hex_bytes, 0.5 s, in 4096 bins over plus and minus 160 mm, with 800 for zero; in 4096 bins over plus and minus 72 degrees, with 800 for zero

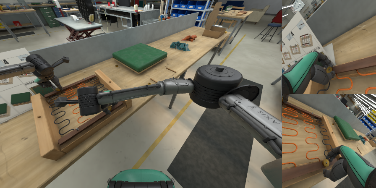R -151 384 265, 0 100 3, -2 -3 100, 34, tips 15 23 124, 24 71 125, 6 71 125, -10 40 66, -21 39 59. L -492 386 407, -4 100 0, 87 3 -49, 13, tips 21 -34 123, 24 -61 124, 4 -63 124, -10 -41 57, -22 -41 52. Base. Head 0 38. Camera 465, 0 73 68, 100 0 0

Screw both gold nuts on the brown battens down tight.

800800800800800800A668008008008008008008008008008008008008008008007FF8077FF7F9800886FEC7D87FC7FF8008008008008008007FB7F37F38008008008048017FE800800
